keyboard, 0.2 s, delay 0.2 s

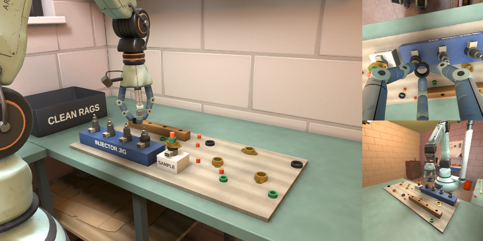R -128 260 794, 0 100 -1, -26 1 97, 27, tips 0 -24 147, 19 11 146, -16 9 146. Base. Camera 398, -1 33 94, 100 2 0

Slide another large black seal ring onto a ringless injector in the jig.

> a10 f1 w9 q1 x1
